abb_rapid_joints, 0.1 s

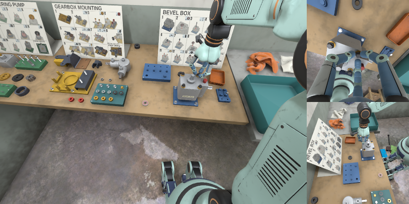R joints 1 11 91 0 67 102, 469 -9 149, 0 0 -100, -23 -97 0, 15, tips 0 -16 147, 14 8 146, -13 8 146. Torso joints 175. Camera 48 210 560, 53 0 -85, 0 -100 0
MoveAbsJ [1.2,11.1,91.4,0.5,66.7,101.9], vmax, fine, tool0;
g_MoveTo 15.4;
Set_thumb [0.0,-15.9,146.6];
Set_index [13.6,7.6,146.5];
Set_middle [-13.5,7.8,146.3];
Set_torso [174.8];

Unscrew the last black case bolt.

MoveAbsJ [1.3,11.2,91.8,0.6,66.2,130.6], vmax, fine, tool0;
g_MoveTo 16.0;
Set_thumb [0.0,-16.0,146.4];
Set_index [13.8,7.1,146.7];
Set_middle [-12.9,8.0,146.2];
